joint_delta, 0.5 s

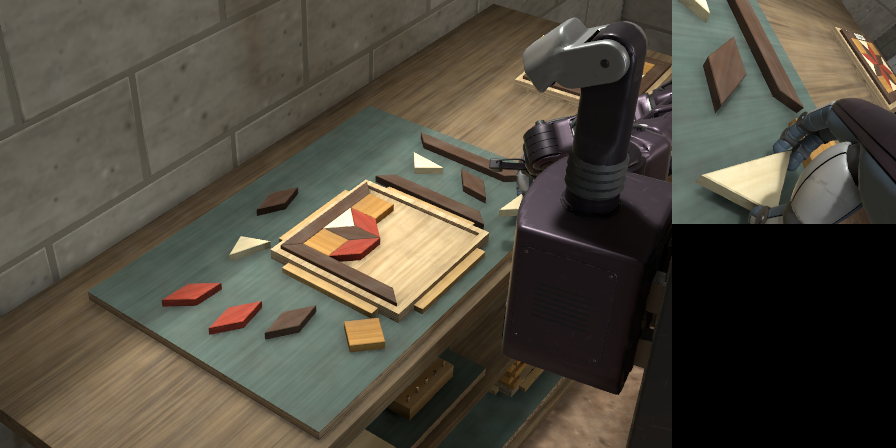R joints 86 109 -117 127 32 -70 105, 271 -494 877, 0 0 -100, 38 -93 0, 40, tips 13 13 104, 20 68 105, 5 62 105, -8 34 52, -17 33 47. Torso joints 671. Base. Camera -150 959 1924, 39 -70 -60, -88 -48 -1

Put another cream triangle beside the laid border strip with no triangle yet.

R481472568581511533358485t500506500i499496499m501500500r500501498l500501498 B500500500
